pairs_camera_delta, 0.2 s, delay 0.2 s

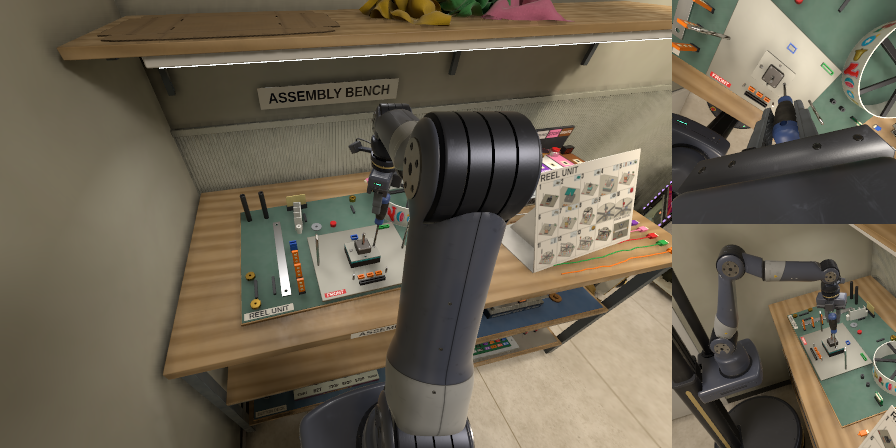R 111 -51 714, -1 69 72, 36 -67 65, 31. Base. Camera 688, 0 -72 -70

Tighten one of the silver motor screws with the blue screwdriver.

position x=+1 y=+1 z=+0 rotation rx=+0.1 ry=-2.8 rz=-2.1 grip=-9 | base forward=+0 left=+0 turn_left=+0.0
